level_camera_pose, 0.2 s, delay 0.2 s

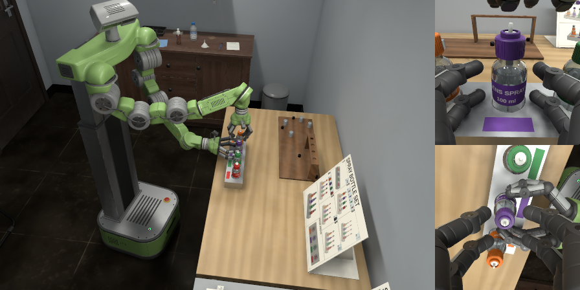R 127 1095 1356, 0 100 0, -99 0 -13, 33, tips 19 -25 147, 18 25 147, -18 24 147, -18 -25 146. L 123 1184 1368, 99 9 -12, -12 0 -99, 53, tips 18 35 147, 18 -34 147, -18 -34 146, -18 35 147. Base. Camera 1254, 1 65 76, 100 -2 0
R532774589500600500401500487033t500500500i500500500m500500500r500500500 L531796592599509488488500401053t500500500i500500500m500500500r500500500 B500500500

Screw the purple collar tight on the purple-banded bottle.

R532774591500600500428500431034 L531796592599509488488501401052t500499500i500501500m500501500r500499500
